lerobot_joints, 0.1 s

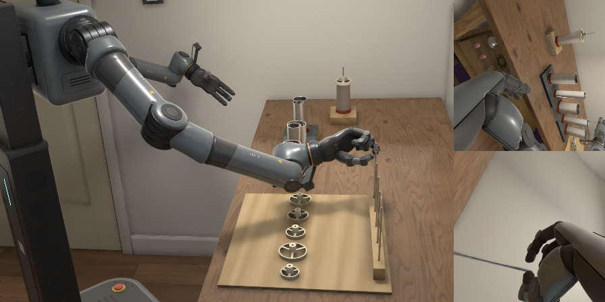R joints 3 57 -17 55 -90 -42 87, 558 -708 161, 29 -96 -1, 91 27 33, 5, tips 17 30 108, 25 60 109, 6 44 74, -13 40 67. L joints 42 34 -49 38 -43 67 -161, 633 95 136, -33 -94 3, -68 26 69, 96, tips 17 13 122, 29 -106 123, 6 -107 125, -18 -107 121. Torso joints 680. Base. Camera -513 -1656 821, 50 76 -41, 81 -58 -8
{"right_j1.pos": 2.7, "right_j2.pos": 57.0, "right_j3.pos": -17.1, "right_j4.pos": 54.6, "right_j5.pos": -90.3, "right_j6.pos": -42.1, "right_j7.pos": 86.6, "right_grip.pos": 5, "right_thumb_x.pos": 17.2, "right_thumb_y.pos": 30.2, "right_thumb_z.pos": 108.0, "right_index_x.pos": 25.1, "right_index_y.pos": 59.8, "right_index_z.pos": 109.0, "right_middle_x.pos": 5.6, "right_middle_y.pos": 43.7, "right_middle_z.pos": 74.4, "right_ring_x.pos": -13.1, "right_ring_y.pos": 40.2, "right_ring_z.pos": 67.2, "left_j1.pos": 42.2, "left_j2.pos": 33.5, "left_j3.pos": -49.0, "left_j4.pos": 38.5, "left_j5.pos": -42.7, "left_j6.pos": 66.9, "left_j7.pos": -161.5, "left_grip.pos": 100, "left_thumb_x.pos": 16.9, "left_thumb_y.pos": 12.6, "left_thumb_z.pos": 122.0, "left_index_x.pos": 29.1, "left_index_y.pos": -106.0, "left_index_z.pos": 123.5, "left_middle_x.pos": 5.6, "left_middle_y.pos": -106.9, "left_middle_z.pos": 124.6, "left_ring_x.pos": -18.0, "left_ring_y.pos": -107.0, "left_ring_z.pos": 121.0, "t1.pos": 680.0, "forward.pos": 0.0, "left.pos": 0.0, "turn_left.pos": 0.0}

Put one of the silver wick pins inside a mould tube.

{"right_j1.pos": 3.3, "right_j2.pos": 57.2, "right_j3.pos": -17.5, "right_j4.pos": 53.5, "right_j5.pos": -90.7, "right_j6.pos": -41.7, "right_j7.pos": 87.6, "right_grip.pos": 1, "right_thumb_x.pos": 17.2, "right_thumb_y.pos": 32.7, "right_thumb_z.pos": 108.0, "right_index_x.pos": 24.6, "right_index_y.pos": 54.8, "right_index_z.pos": 108.9, "right_middle_x.pos": 5.6, "right_middle_y.pos": 43.7, "right_middle_z.pos": 74.8, "right_ring_x.pos": -13.1, "right_ring_y.pos": 40.9, "right_ring_z.pos": 66.7, "left_j1.pos": 42.2, "left_j2.pos": 33.4, "left_j3.pos": -49.0, "left_j4.pos": 38.3, "left_j5.pos": -42.7, "left_j6.pos": 66.9, "left_j7.pos": -161.5, "left_grip.pos": 100, "left_thumb_x.pos": 16.8, "left_thumb_y.pos": 12.6, "left_thumb_z.pos": 122.0, "left_index_x.pos": 29.1, "left_index_y.pos": -106.0, "left_index_z.pos": 123.5, "left_middle_x.pos": 5.6, "left_middle_y.pos": -106.9, "left_middle_z.pos": 124.6, "left_ring_x.pos": -18.0, "left_ring_y.pos": -107.0, "left_ring_z.pos": 121.0, "t1.pos": 680.1, "forward.pos": 0.0, "left.pos": -0.1, "turn_left.pos": 0.0}
